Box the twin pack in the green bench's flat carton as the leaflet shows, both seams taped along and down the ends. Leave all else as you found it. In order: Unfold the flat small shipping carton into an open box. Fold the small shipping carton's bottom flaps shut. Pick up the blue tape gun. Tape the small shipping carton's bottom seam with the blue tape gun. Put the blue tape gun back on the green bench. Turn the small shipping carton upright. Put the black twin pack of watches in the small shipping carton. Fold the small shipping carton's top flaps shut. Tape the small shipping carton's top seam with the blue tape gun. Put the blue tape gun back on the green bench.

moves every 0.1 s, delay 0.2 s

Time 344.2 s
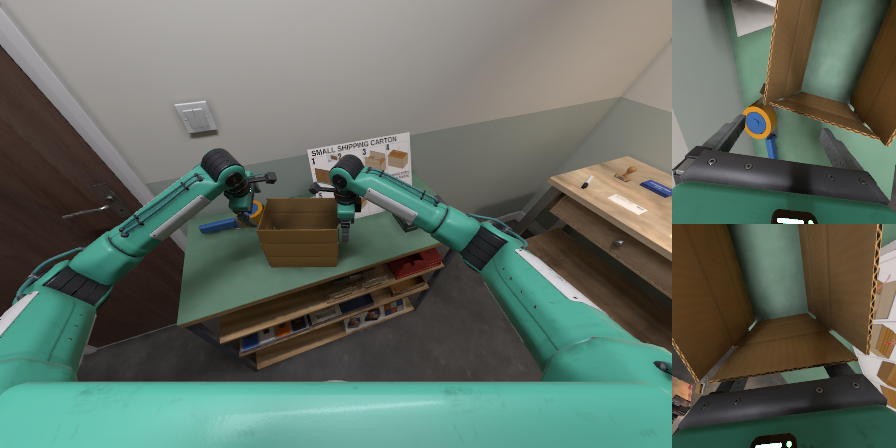C548 R507641364501600501501499600090e585601315 L438627375501593537499537407110e373601292 E500548

L510501499
R500499499 L511502499
L512502499
L511504499
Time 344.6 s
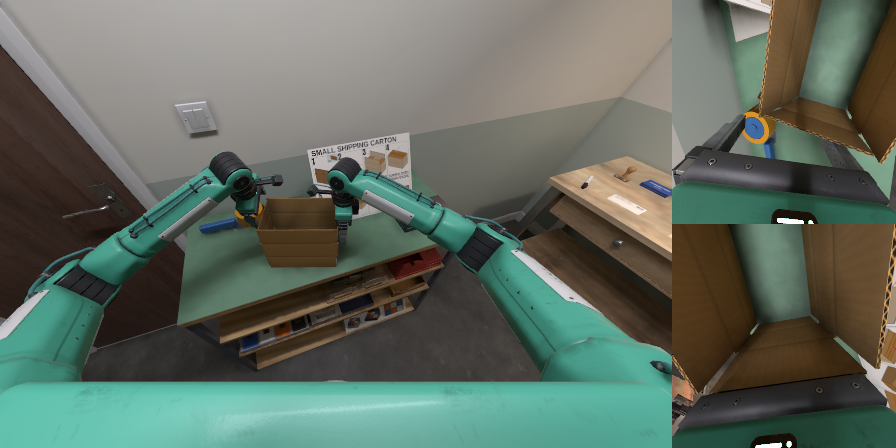C548 R505642364501600500501500600090e584602315 L442628375501593537499537407109e375602294 E500548

L509507499500499500500
L506510499
L504512499
L504510499
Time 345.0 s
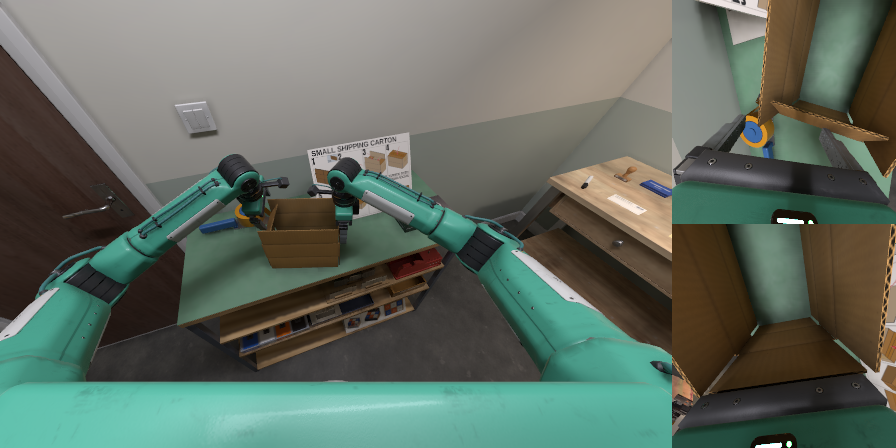C548 R506642364501600500501500600090e584602315 L445630375499593537498537407109e377604295 E500548

L505507499
hold
hold
L504505499
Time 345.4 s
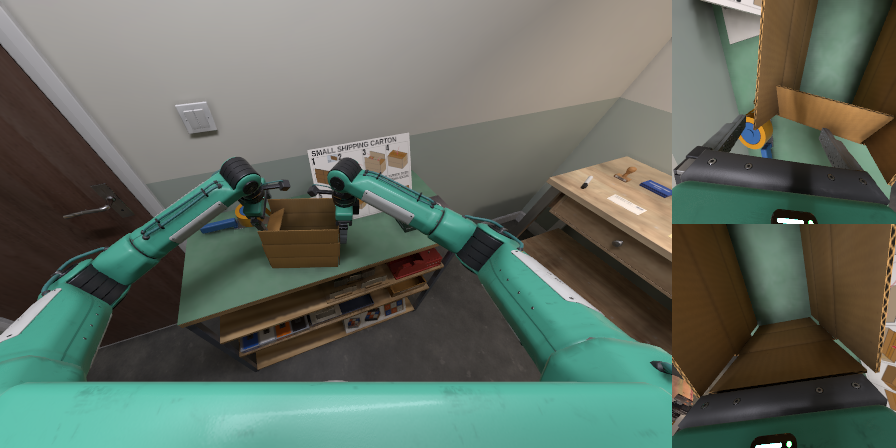C548 R506642364501600500501500600090e584602315 L445632375499593536498536407108e378604295 E500548

hold
hold
hold
hold
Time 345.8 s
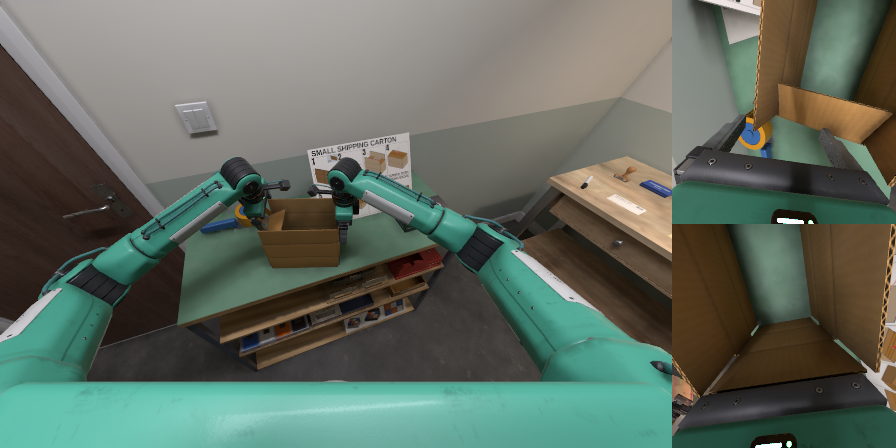C548 R506642364501600500501500600090e584602315 L445632375499593536498536407108e378604295 E500548

L503505499
R499498499 L503506499
R501493501504500501500
R504488504508500501512
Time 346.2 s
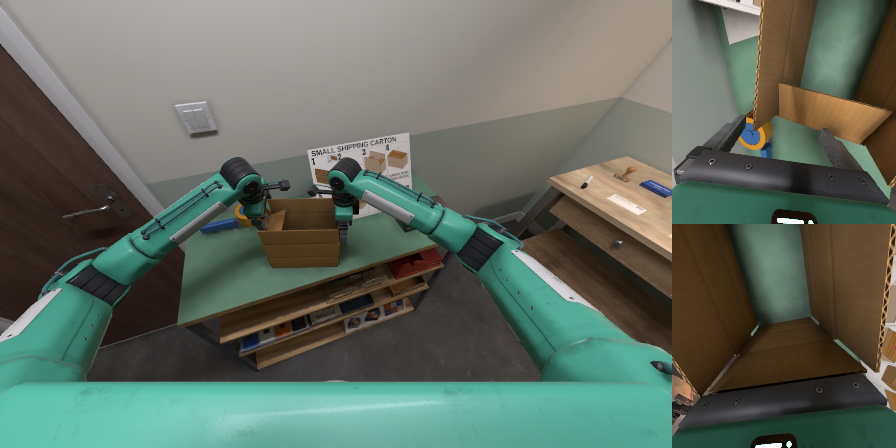C548 R506642364501600500501500600090e584602315 L445632375500593536498536407108e378604295 E500548

R505484507510500500500 L503505499
R505484510510500500500
R503483511510500500500
R503482512511500500508
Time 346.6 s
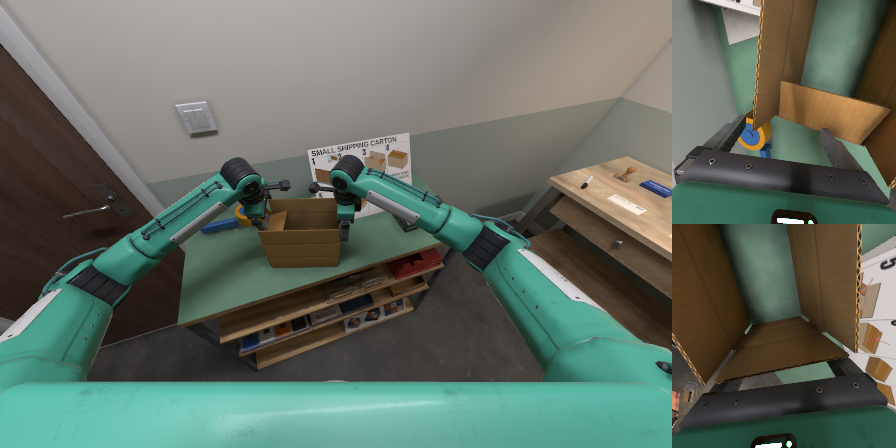C548 R507637367501599512501488599102e587601315 L445633375500593536498536407108e378605295 E500548

R501479514514500500500
R498477515516500500500
R489485510512500500500
R482496503506500500500
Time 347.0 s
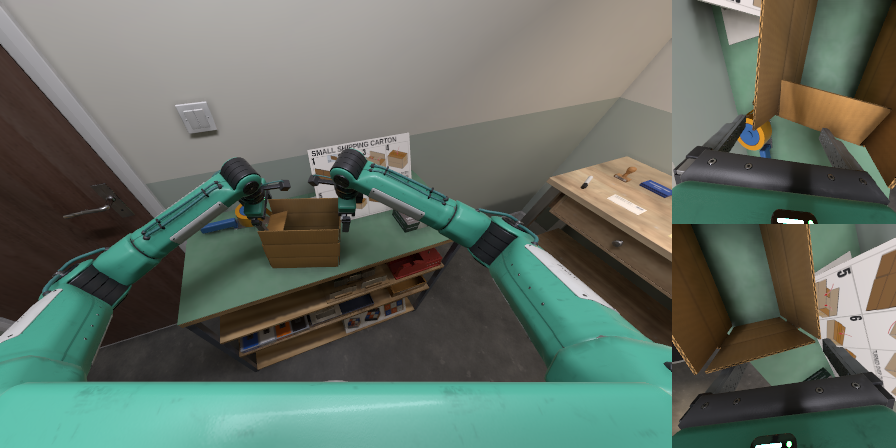C548 R507627374501594533501467594110e589596317 L445633375500593536498536407109e378605295 E500548

R482506499
R486511499
R492514499500500501500
R498514499
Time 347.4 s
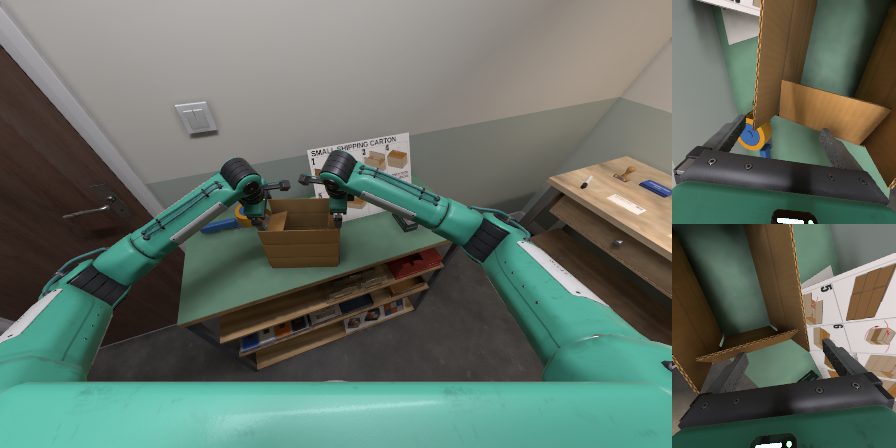C548 R501628375501593538500462593110e585596318 L445633375500593536498536407109e378605295 E500548

R501514499
R503512499
R504508500
R504507500
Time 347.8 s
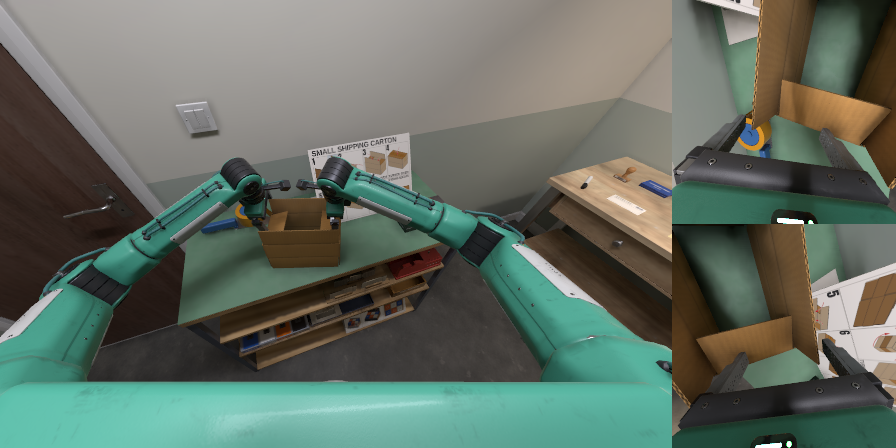C548 R499632375500593537501463593109e584598318 L445633375500593536499536407109e378605295 E500548

hold
hold
R504508497501500499489 L502507498502500500489
R504509495501500499477 L502508495502500500477
R504509494 L502509493
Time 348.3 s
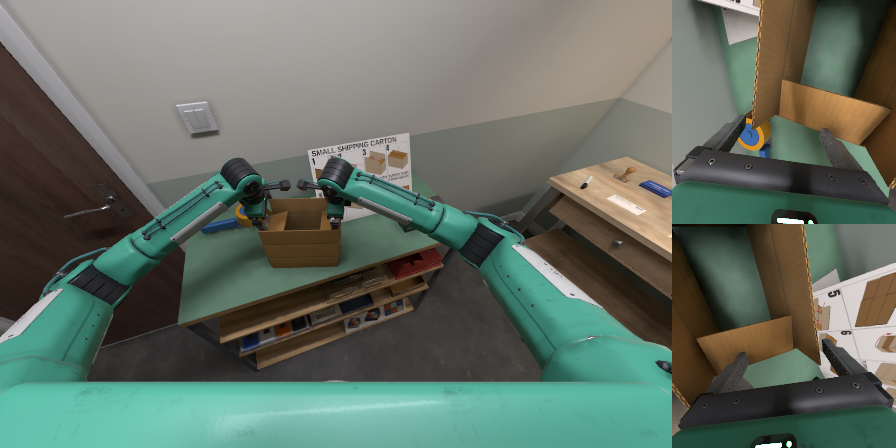C548 R499632375500593537502463593109e584599317 L445633375500593536499536407109e378605296 E500548

R503509494501500499487 L501507493501499500489
R503509493 L501508493
R502510493501500499487 L500509495501499500485
R502510492 L500509494
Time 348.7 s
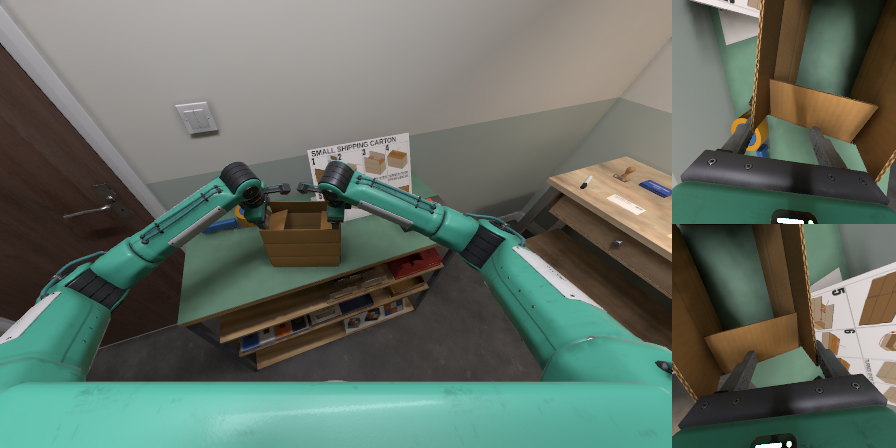C548 R500633373500593537501463593075e585600317 L445634373500593536498536407077e377605294 E500548

R501509493500500499489 L500509494501499500490
R502509492497500499500 L500510494499500500500
R501509493494500500491 L500511494496500500489
R501510494490500500500 L500512495491500500500
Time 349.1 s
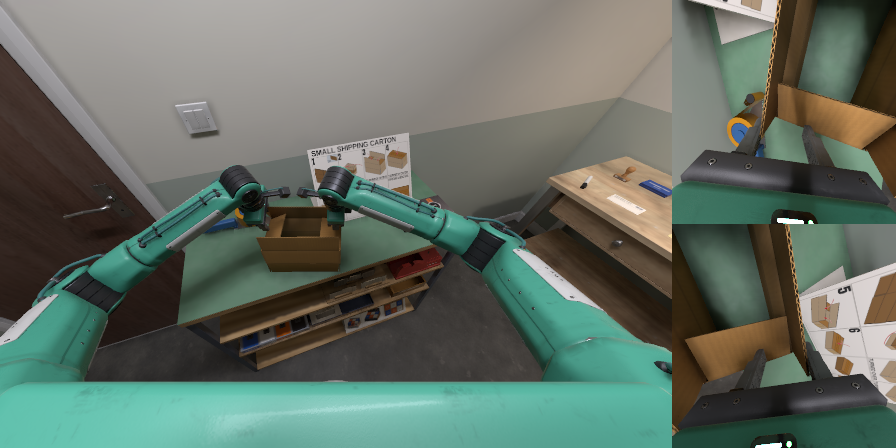C548 R500635370500593538501462593053e585601316 L445635370501593536499536407055e376606293 E500548

R500505497488500500516 L500512497488499500500
R499480499490502502500 L500511498487500501500
R495455498493504506500 L500511498486500501491
R485452488493511517500e499494503 L501510498483500500500
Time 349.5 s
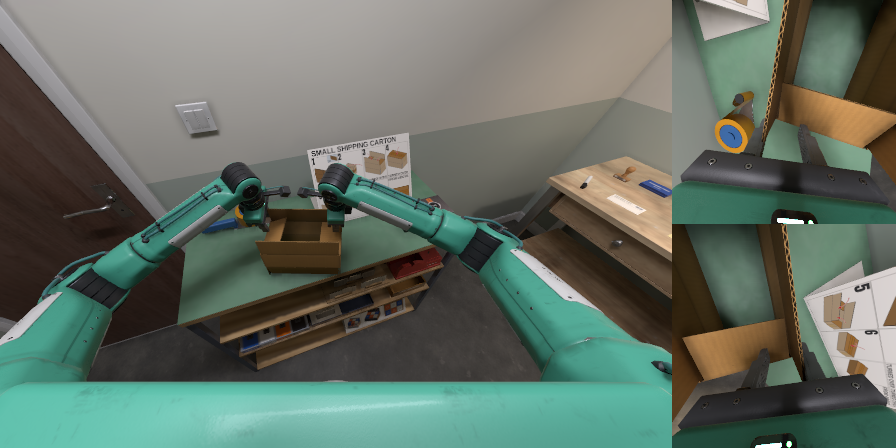C548 R500637368500597526501474597048e583601316 L445637368501597524499524403043e378606295 E500548

R474465477492518527500e502515493 L501509500482500500488e518494519
R465477472498521531500e501532483 L501508503485500501500e514490518
R459485472508523530500 L501507504490500501491e510490514
R454493473518524525500 L501507504494500501500e507491510
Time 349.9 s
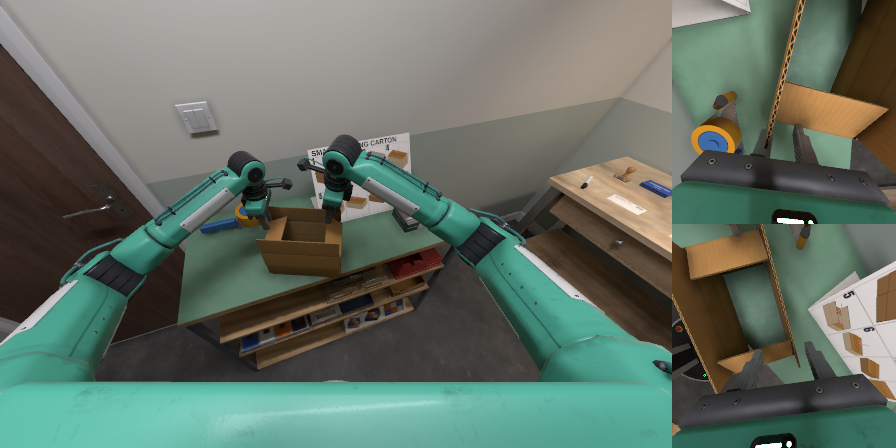C548 R493619363480597516520488597060e583600317 L446638369501600500499500400022e384603301 E500548

R452498474524525521500 L501507503497500500500e505493507
R453499475526524519500
R456500476526522517500
R458507483521517512500 L501507499
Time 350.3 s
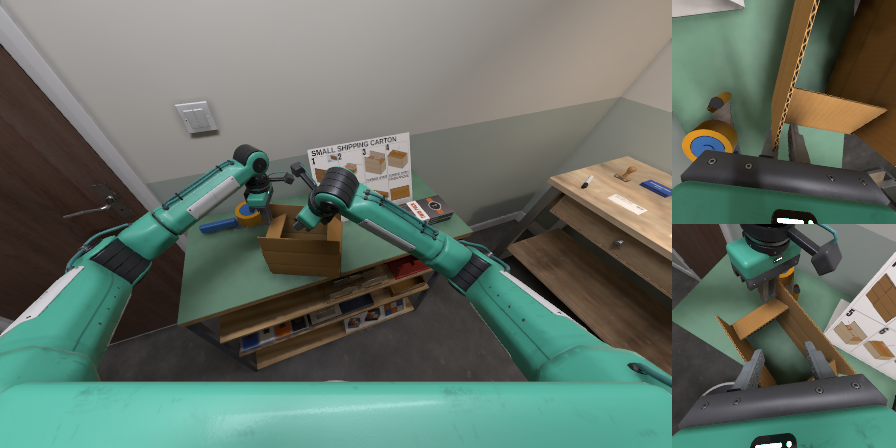C548 R474615352457577548557482580060e578617308 L445638371500600490499490400013e386599306 E500548

R462516493514510506500
R476516509508505502500 L501507499
R491510522
R500506527499500501500
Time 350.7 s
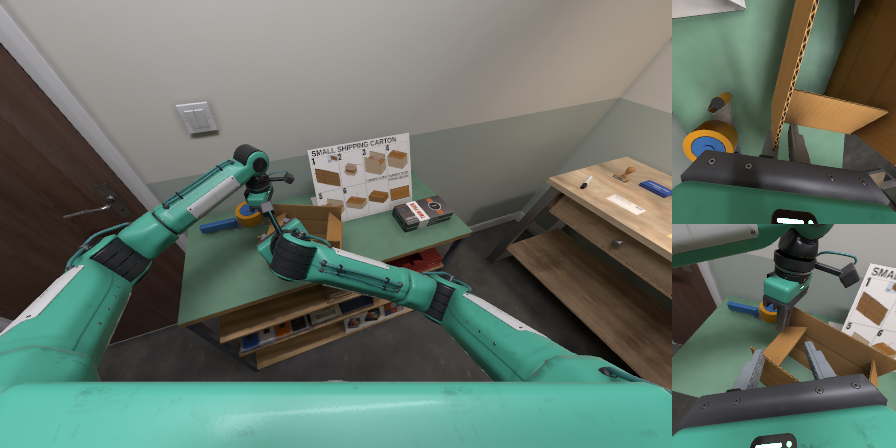C548 R456618346462550578578473556060e562629299 L446638372500600490499490400013e387598306 E500548

R503507529498500503500
R503511526497501504500
R503513519496500506500
R503516513495500508500e508503497
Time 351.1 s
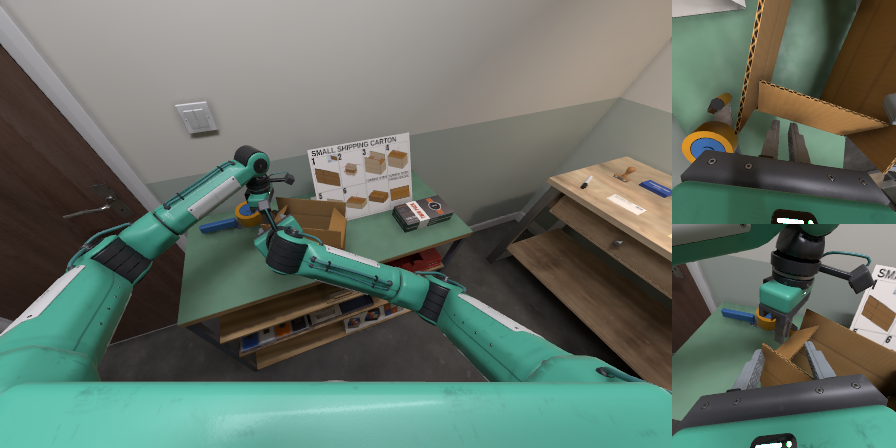C548 R453622355461548578580475555060e561628298 L446640371500599490499490401013e387599306 E500548

R503519511494500509500
R503520509494500509500
R503522507494500508500
R503528506495500507500
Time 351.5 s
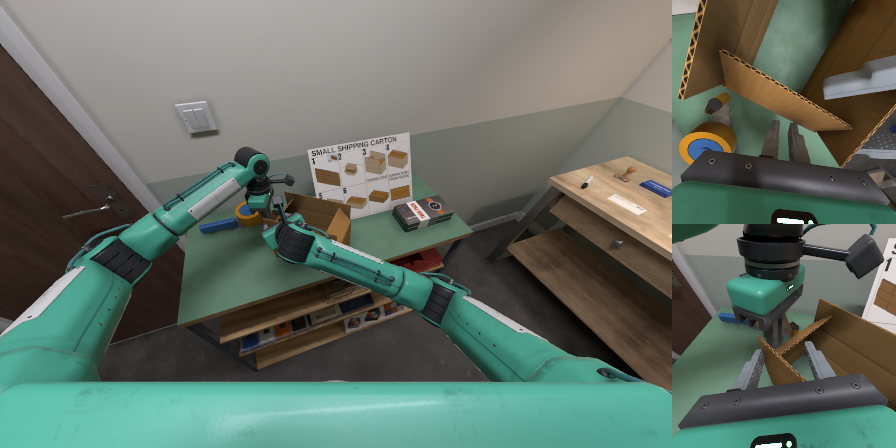C548 R454628362456549575582488556060e564630297 L445640371500599490499490401013e387599305 E500548

R503533506496500506500 L502501501499500500500
R502533506
R502532505
R500499503501500501500 L500501502
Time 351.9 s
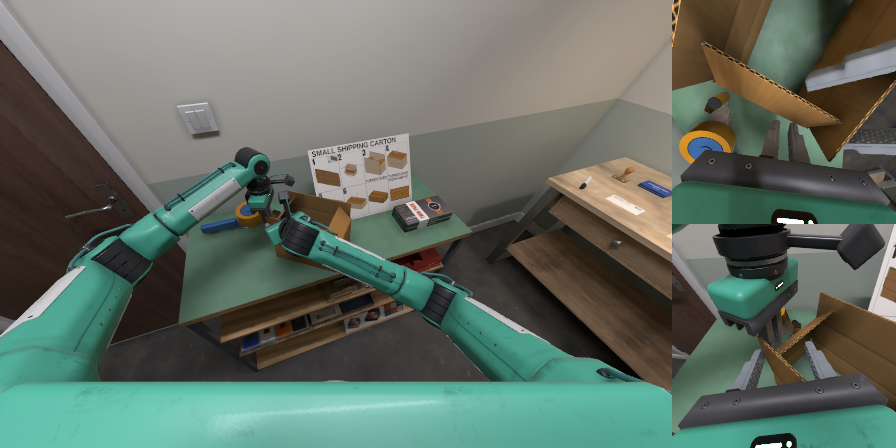C548 R454630366454552572582494557062e564630299 L445640372500599490499490401013e387599308 E500548

hold
hold
R500502497501499506500
L501497497
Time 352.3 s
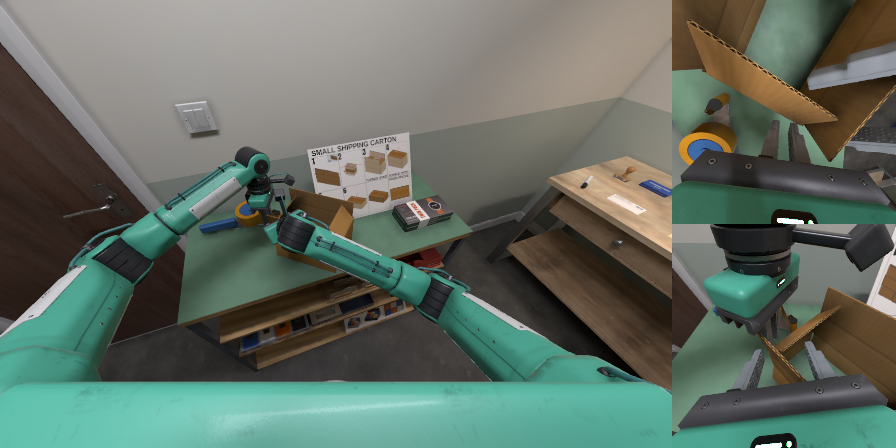C548 R454630365458557571582490556061e562628299 L445640372500599489499489401013e387599306 E500548

hold
hold
R505492497 L497492502e497489503
R508479494 L492483505501502498540e491480504
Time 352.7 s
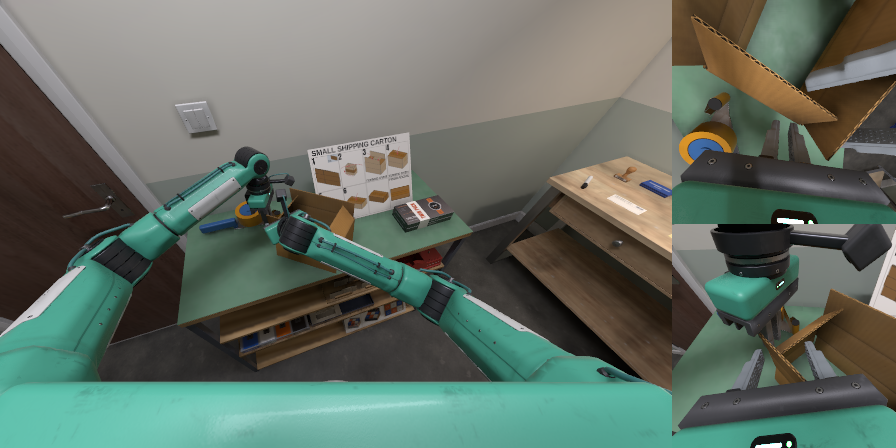C548 R454630365456555571582492557060e563629299 L445640371500599489499489401013e387599306 E500548

R511466492 L491477510502508492540e490482502
R513463489500499500520 L495476512502514486540
R524469486497497495500 L500479513503516484533
R538478485493495490500 L504484511503516484500
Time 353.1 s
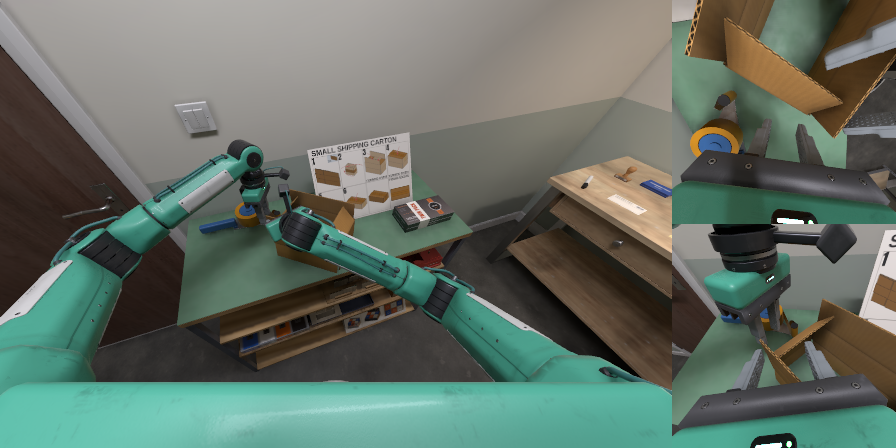C548 R457622362455554571582494557060e565627299 L443634373504599490493490401047e383593306 E500548

R553486484490492486500 L506490508503514486500
R563491484488489484500e547475512 L505493505502510490500
R568497487487487483500 L504496501501505494500
R569502491486485484500 L502498499
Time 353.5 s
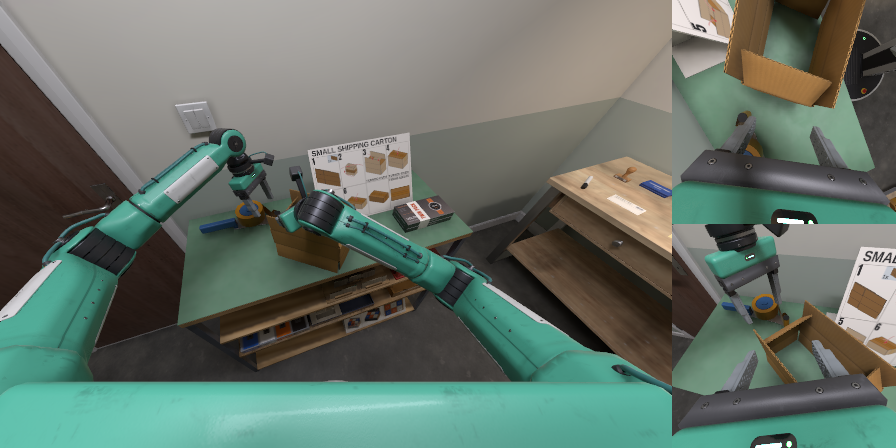C548 R472613357458566563577489563080e575621304 L443628379524596490469498405080e382592306 E500548

R569507495485484486500
R567512497486484488500
R556524497486484491500 L501499499
R542534497487485493500
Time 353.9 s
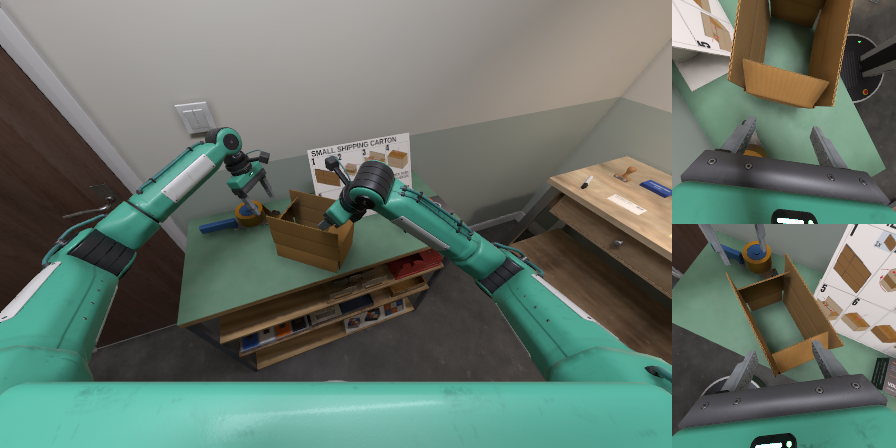C548 R500613353464585539558487580080e597612304 L444627379529595489465500406080e382593305 E500548

R524536498490487495500
R508530498493491497500
R501517498496495499500
R500505498
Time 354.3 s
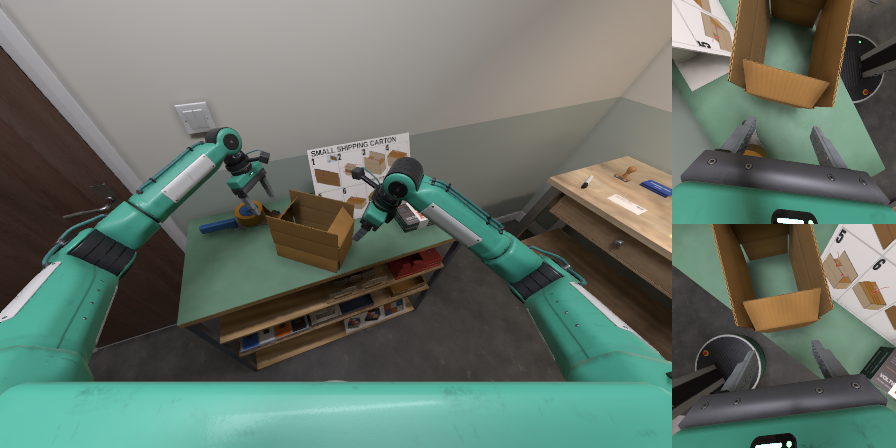C548 R518626352467593516538498592080e610610298 L443627379529595489465500406080e382593305 E500548

hold
hold
R498509502500500499490 L503512499500500500490
R495519505500500498500 L506525500
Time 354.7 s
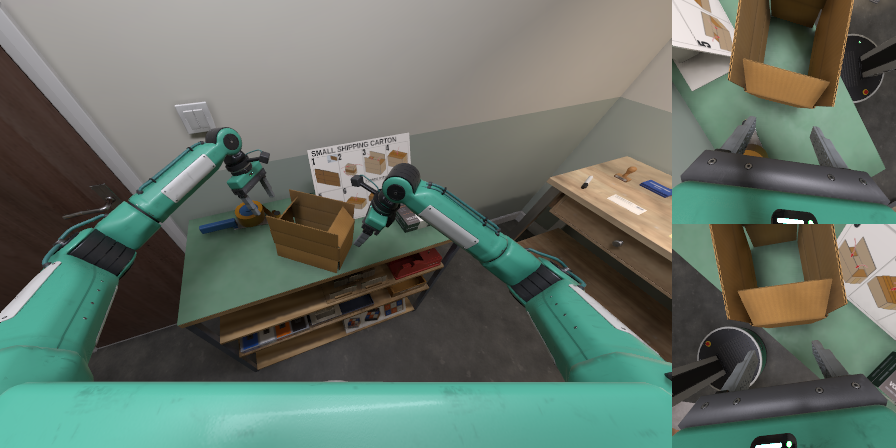C548 R518631352468594511534501594080e610611297 L444627379529595489465500406080e382593305 E500548

R493526506500500498500 L508533500
R493525507500501498500 L508532500
R493519505500501498500 L509524498
R491512504 L511515496
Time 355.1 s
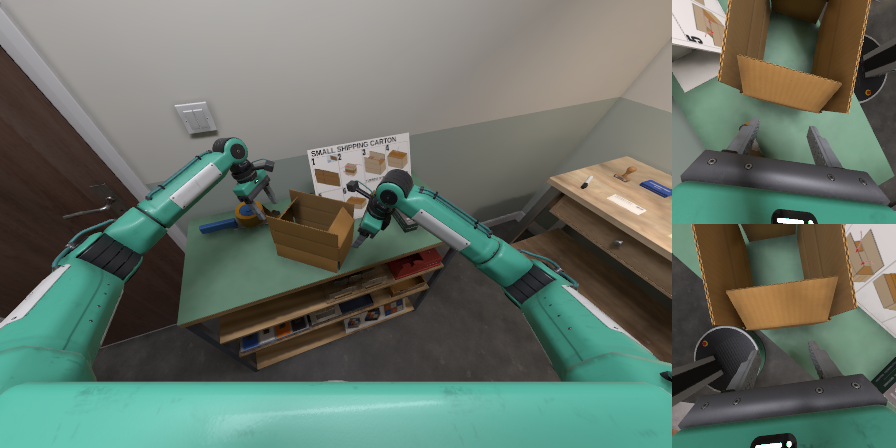C548 R516639354470595511534500594070e606614298 L446638380529595489465500406070e385598304 E500548

R490506503 L511507496501499500500
R490502502 L510502496
R494500501 L506499497
hold
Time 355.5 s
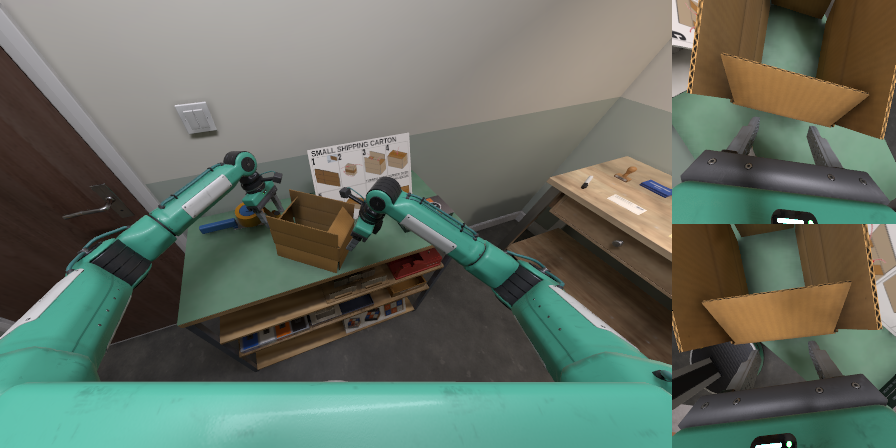C548 R513644356471595511535500594070e603615299 L450644379529595490465500406070e386600304 E500548

L501499498
hold
hold
R499499500 L502499499
R498498501500499500500 L503499497500499500500
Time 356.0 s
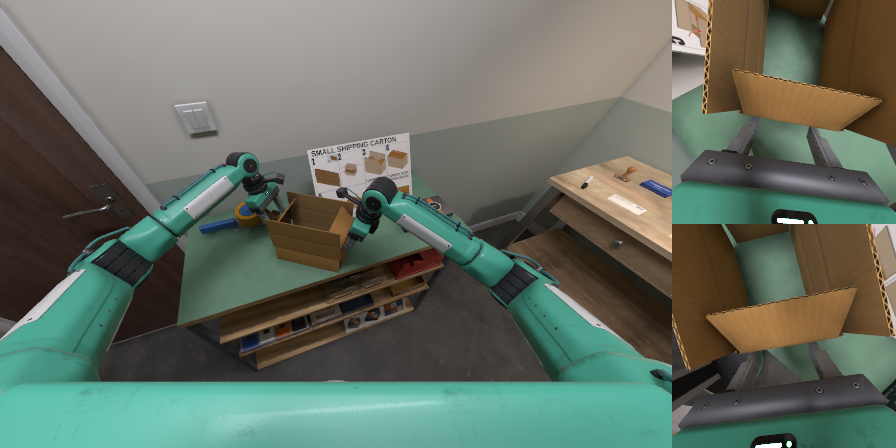C548 R511644357471595511535500594070e602615299 L451644378529595490465501406070e386601304 E500548

R496496503500496500500 L499497493500496500500
R493495505500493501500 L493495488500492500500
R491495508500489501500 L488495483500488500500
R489497510501486501500 L486496480500486499500
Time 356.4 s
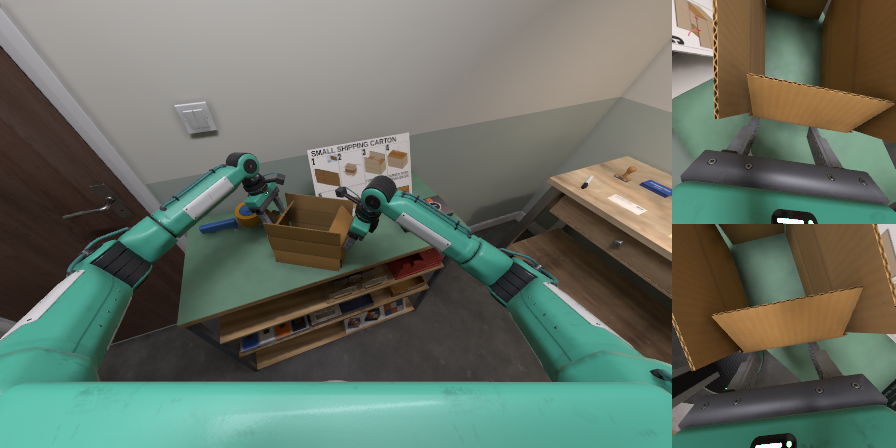C548 R511644357472595510532500595070e601614300 L451644377529595490467500405070e385601303 E500548

R488498511501486500500 L486499479500485499500
R489500510500487500500 L488500481499486500500
R491502507500490501500 L492502485499489500500e486500486
R494503505500493501500 L494503489500492499500
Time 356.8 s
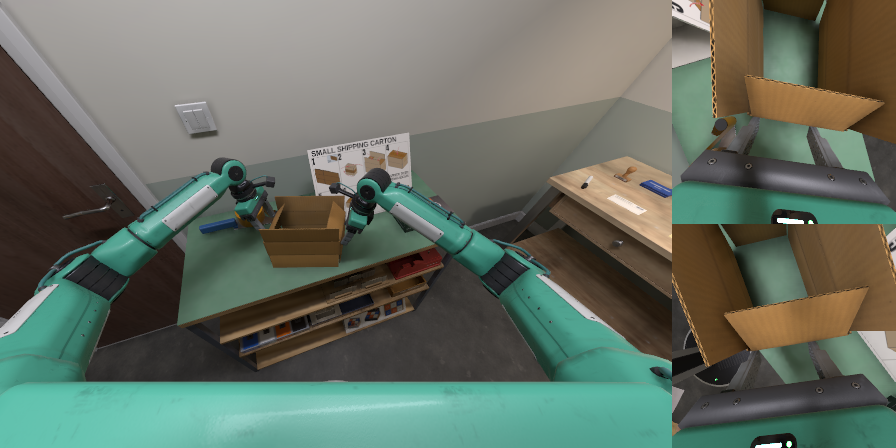C548 R507643362470595505514499599070e597611305 L445642370530595496486501401070e376602295 E500548

R502501502 L492501493500495499500
R510498500500499500515 L489498496500498500515
R514491499500500498500 L488491498500500503500
R512484499502500495534 L491483500501500505537
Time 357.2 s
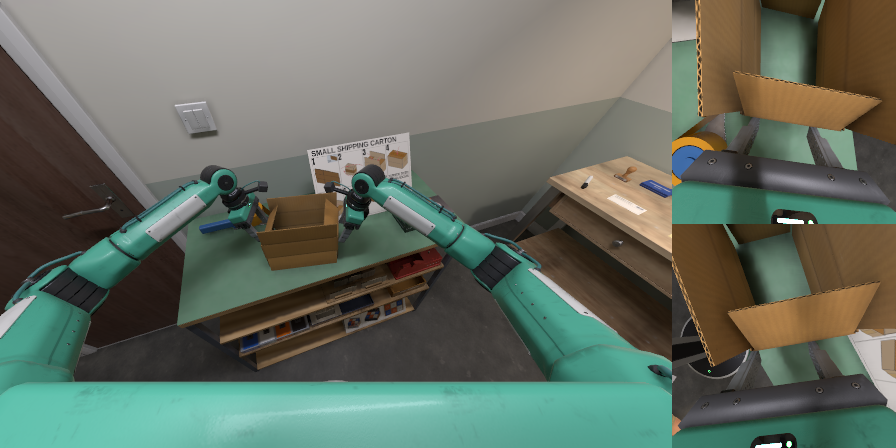C548 R505644364470595501502500600070e594610307 L441644366531595500498500400070e371602289 E500548

R506474505507501491500 L495473506507499509500
R502467511513502487500 L499466511513498513500
R499463516518503486500 L502463516519497514500
R498465517521503486500 L504465518521497514500
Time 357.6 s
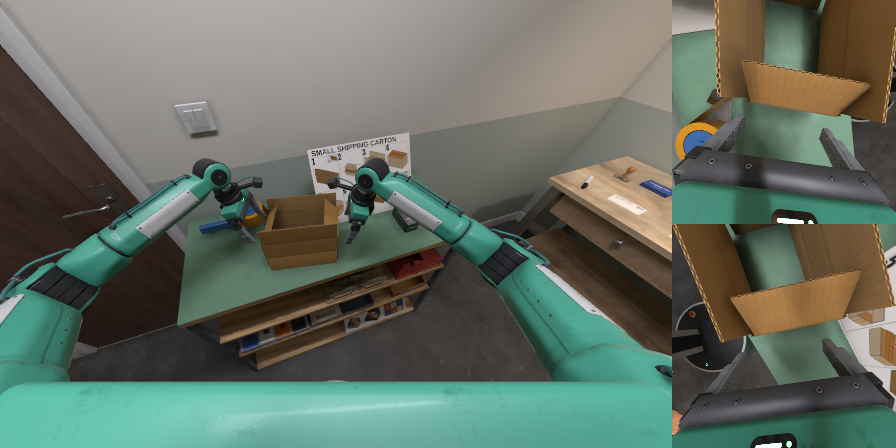C548 R509638365477597505502496600110e595606309 L436637367524597504498504400110e368598290 E500548

R498471515518502488500 L504471515518498512500
R498479511513502491500 L504478511513498509500
R499488506507501495500 L502488506507499505500
L502495501503500501500
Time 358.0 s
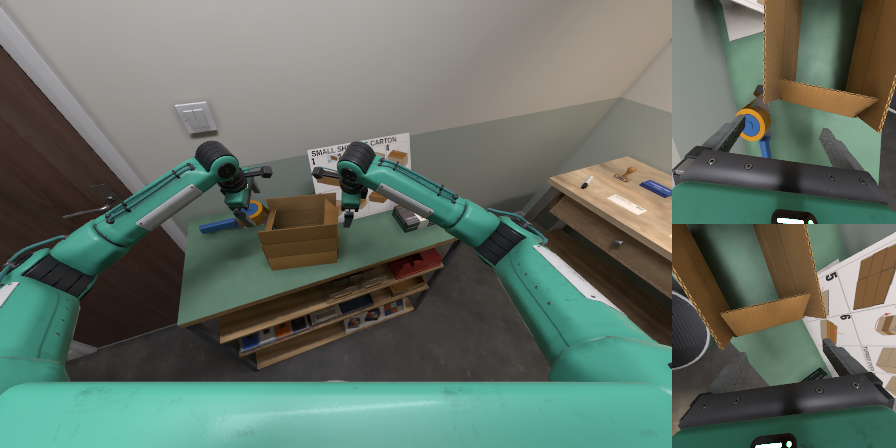C548 R508623373497595532503469595110e591596316 L438623374505595531499532405110e369593294 E500548

R501499499501500500500
hold
hold
R501488499 L501489499
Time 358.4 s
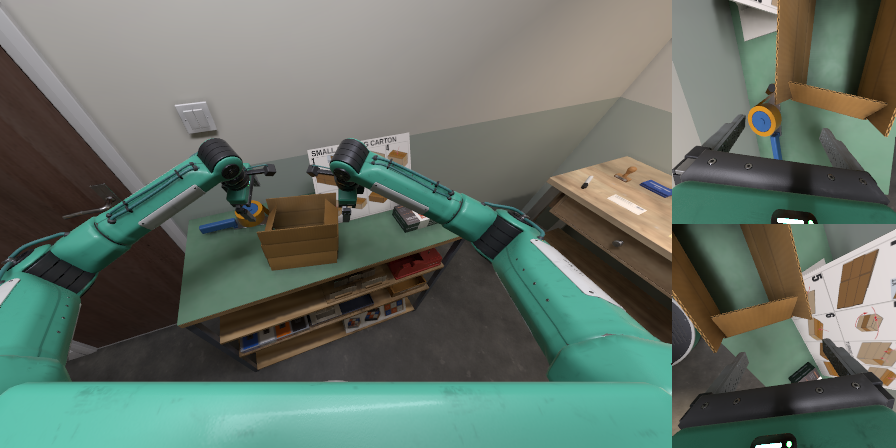C548 R508621374501593538502462593110e590593317 L438620375501593538498538407110e370592295 E500548

R497478501498499501460 L502480496499500500460
R482478509490495506460 L511478484494499496460
R467487516481491511460 L521484470489497492460
R460499520477489513460 L529494459485496489460
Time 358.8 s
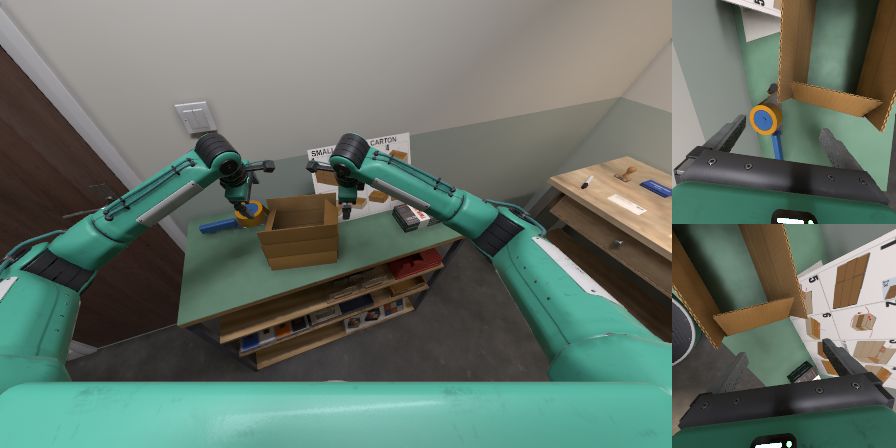C548 R507616375501593537502463593107e589591318 L438616375501593537498537407098e370590296 E500548

R462508520478490513467 L533503454483496488500
R473514513485493509500 L532507455483496488500
R485515506492496506500 L529509460485496489500
R495510501497498503500 L521512472490498493500
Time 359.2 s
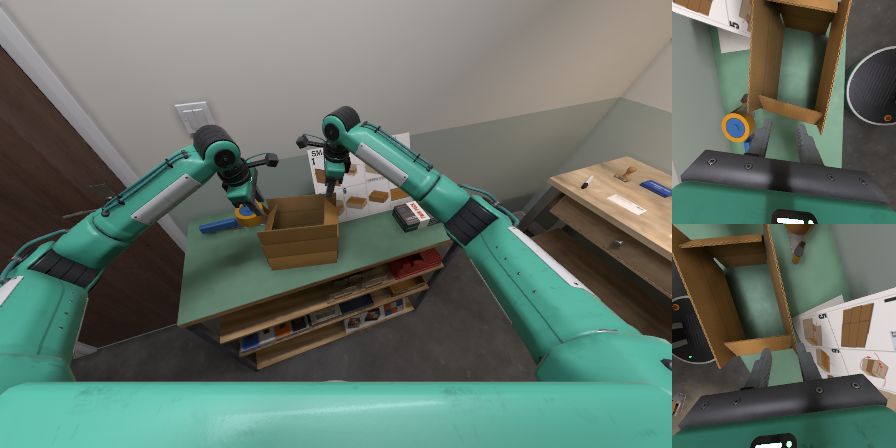C548 R492615383481598506492493599036e572588323 L449613360513597519507518402036e372593297 E500548

L512513484494499496500
L505509492
hold
L501500499
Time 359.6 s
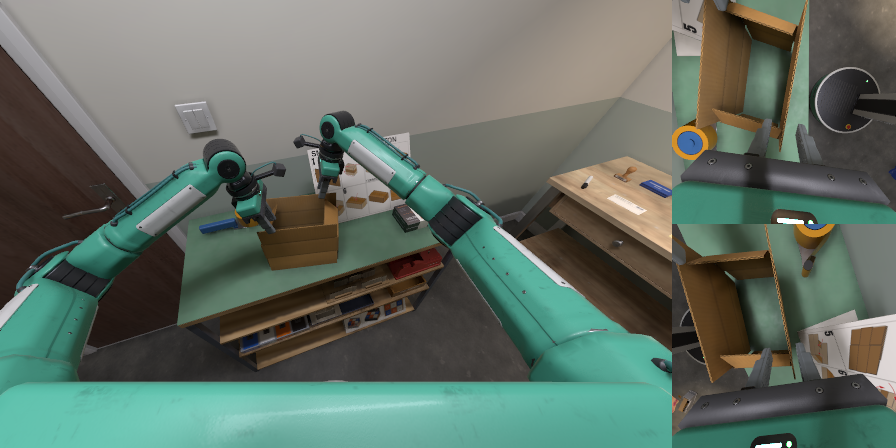C548 R488619385476597497488500599036e566588323 L457618348523597504512501401036e374598295 E500548

R501499499
R501500499 L502500499
R499507499 L503507499
R497515499 L505515499
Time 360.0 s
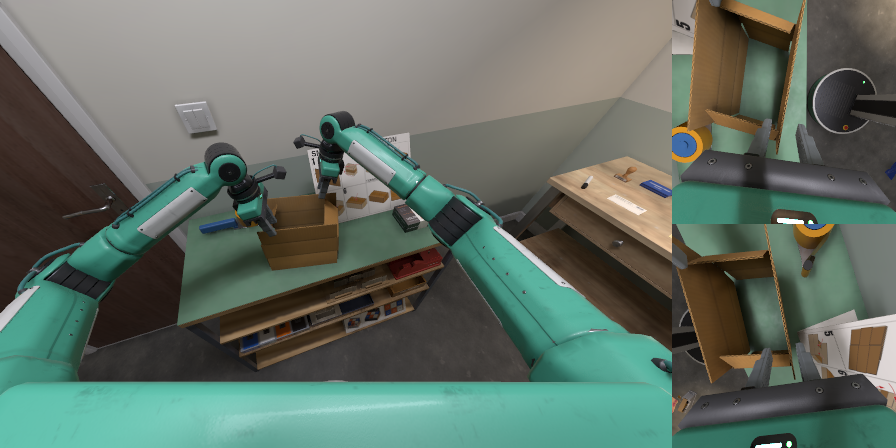C548 R488620385476597497488500599036e566588323 L458619347524597503512500401036e374599295 E500548

R496521498 L506521500
R495522498 L507523500
R496521498 L507521499
R496517498 L505517500
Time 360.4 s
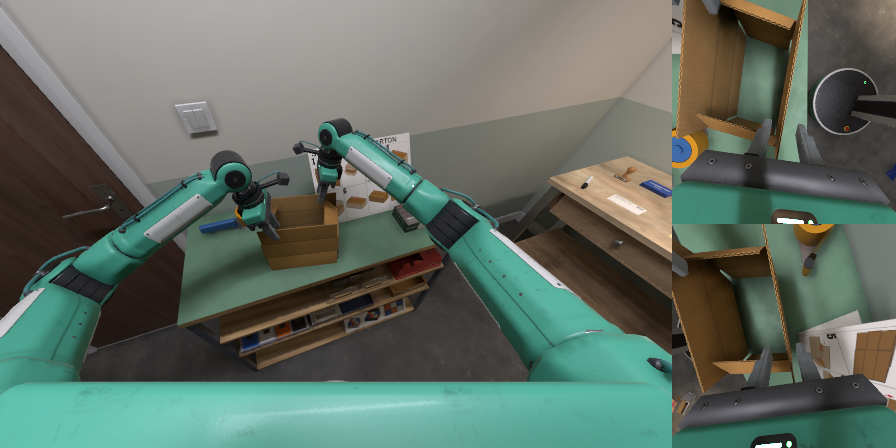C548 R486625385477597497488500599036e565591322 L459625347524597503512500401036e374601294 E500548

R499509498 L503509500
hold
R501499499
R501499499500500500464 L501499498500500500464
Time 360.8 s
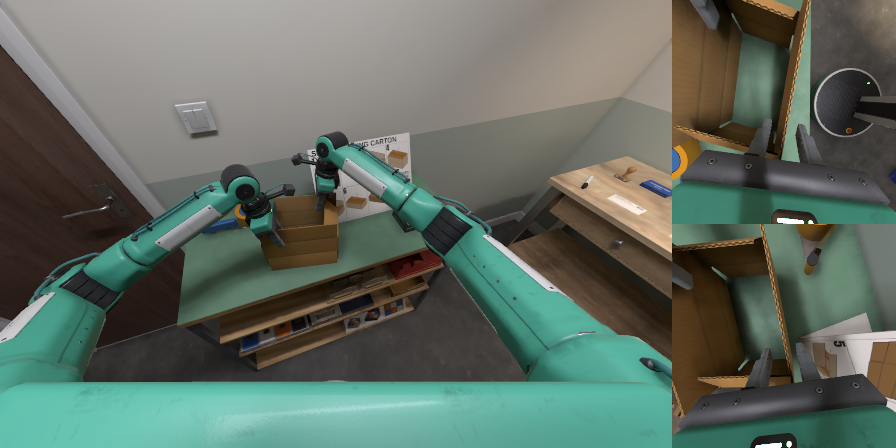C548 R484633385476597497488500599036e564594321 L461633348524597503512500401036e376605292 E500548

hold
hold
hold
hold
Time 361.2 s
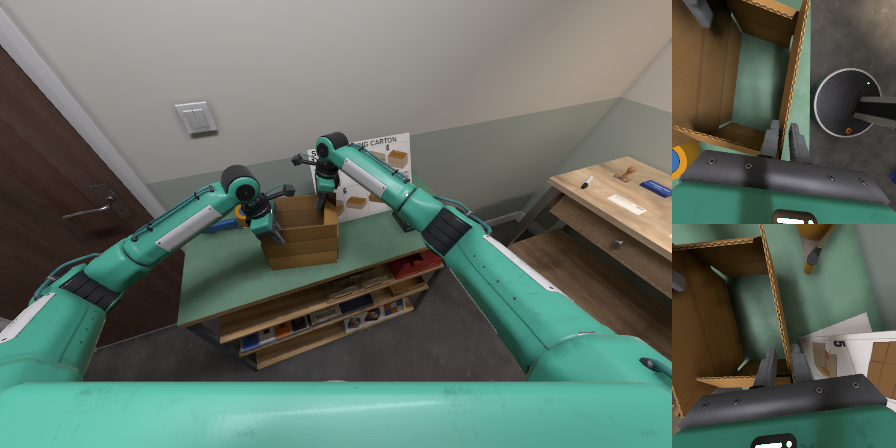C548 R484633385477597497488500599010e564594321 L461633348524597503512500401005e375605292 E500548

hold
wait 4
R500497497500503500500 L502497499500502500500
R499496495500505500500 L504496500500504500500
R498497495500507500500 L505497500500505500500
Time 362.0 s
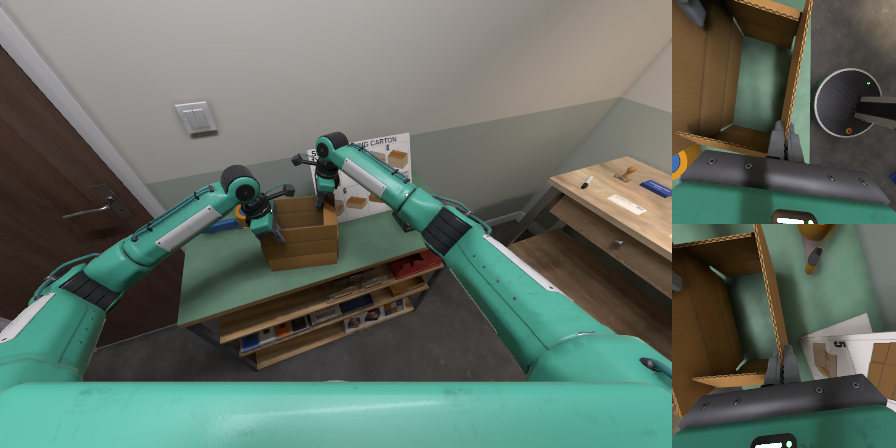C548 R484633385477597497488500599002e563594321 L461633348524597503512501401002e375605292 E500548

R498499495500507500500 L504498499500505500500
R498499495501506500500 L504499499500505500500
R499499495501506500500 L504499499500505500500
R501500496501505501500 L502500499500504500500
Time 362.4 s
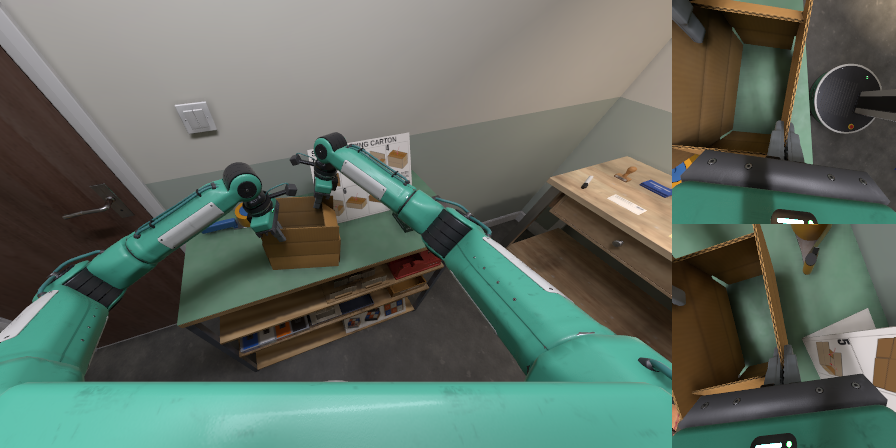C548 R483632383477597499496500600002e564595321 L462632348524597501504501400002e376604294 E500548

R503501496501504501500 L499501499499504500500
R502500497501503500500
hold
R500499499
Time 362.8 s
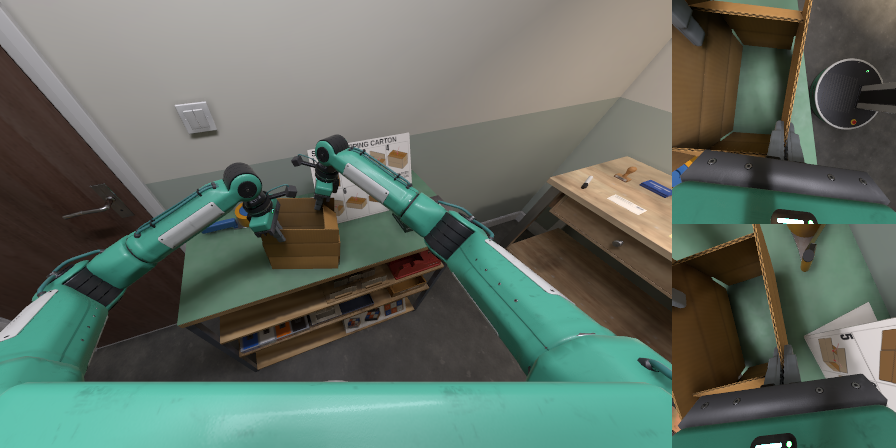C548 R484633382476597500501500600002e566597320 L461633348524597500498501400002e376604294 E500548

hold
R500499499501501500530 L501499499500500500530
hold
hold
hold
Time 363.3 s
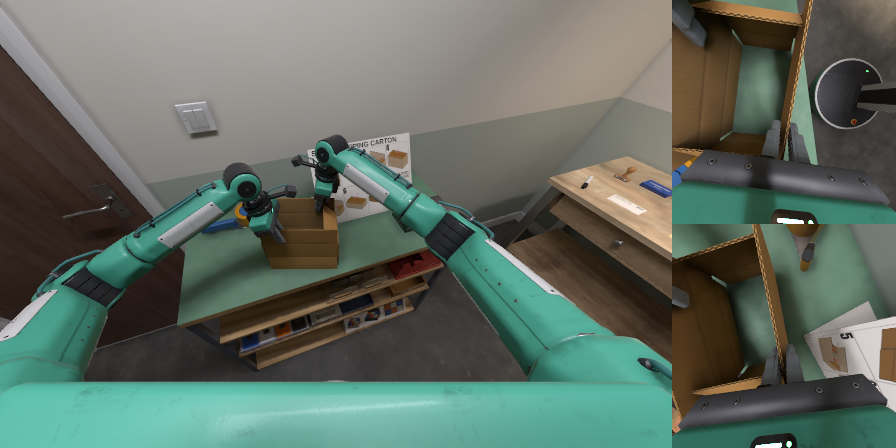C548 R484633382476597501501500600019e566597320 L461633348524597501498501400023e376604294 E500548

R502497499 L501497499
R504489499 L498487499
R507478498500500500540e505488505 L495475500500500501540
R510467497501500500540 L489463506503500502540
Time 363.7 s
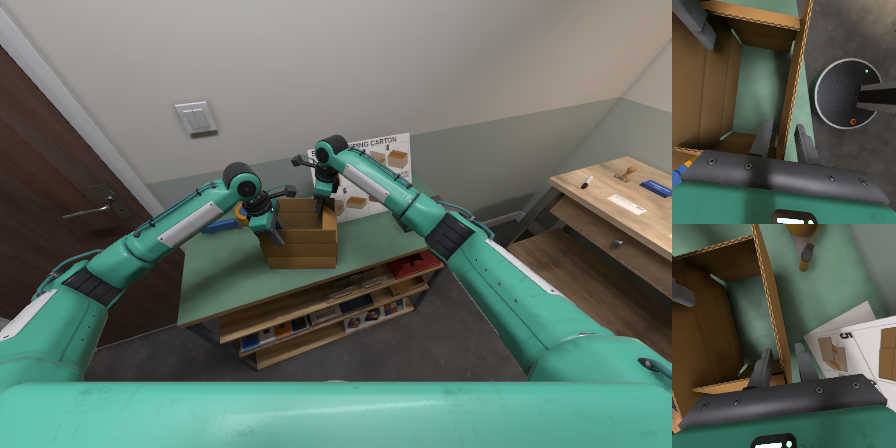C548 R484632382477597501502499600032e566597320 L461632348524597500498500400032e376604294 E500548

R515460497504501498540 L483458515507499504540
R525462490513502492540 L476463532513498509540
R535470485521502486534 L472474546519498513537
R537488483523503484500 L471490550521497514500
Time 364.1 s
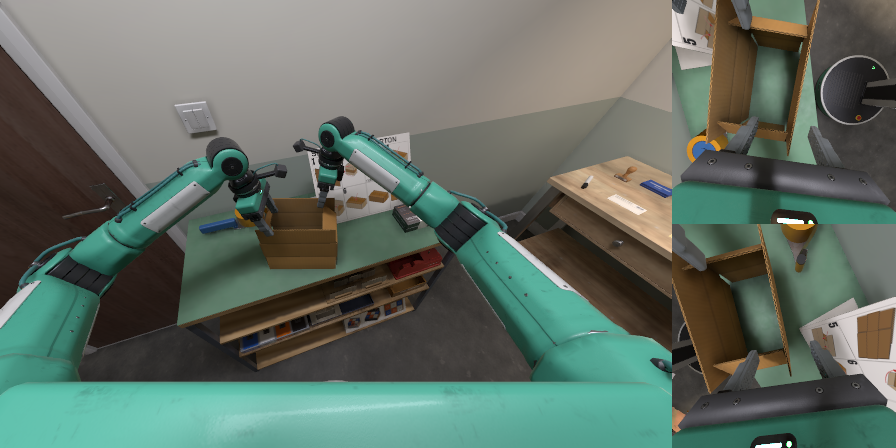C548 R489618381479598506503494600086e570592322 L455617353520598508499508400083e374597296 E500548

R531505486520503486500 L473505545520497512500
R518517491512501492500 L482517529513499508500
R507520496504500497500 L492522512506500504500
R502513499 L499515503
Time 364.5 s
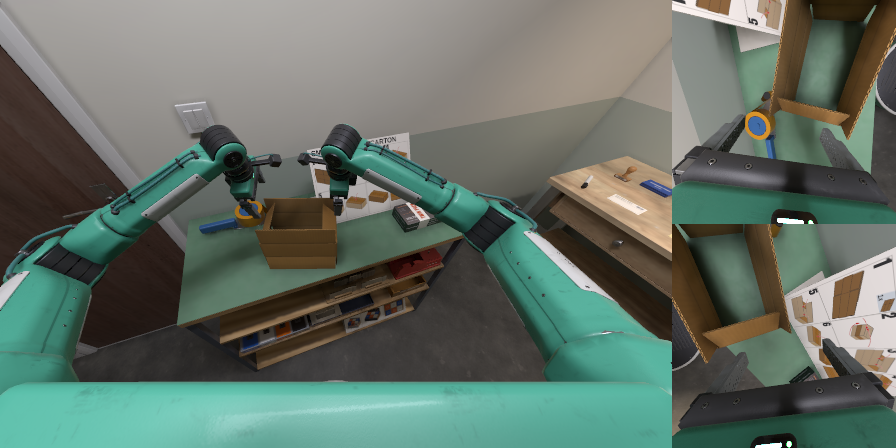C548 R502615375500593536502464593110e584590320 L443614374502594535499535406110e373591299 E500548

R501504499 L501505500
hold
hold
hold
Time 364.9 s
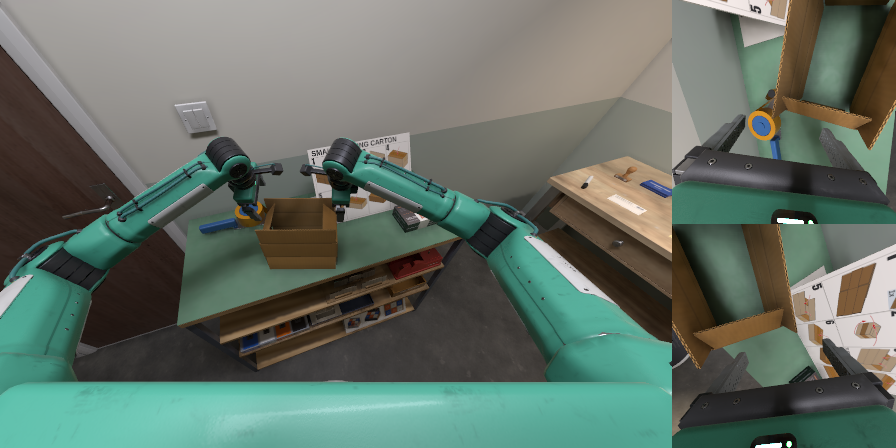C548 R503620374501593538502462593110e587592318 L443620375501593538498538407110e373593297 E500548

hold
R491506499 L505506498500499500500
R483512499500499500500 L510512497
R484517499 L509517497500499500500e505505502
R492518500 L505517499
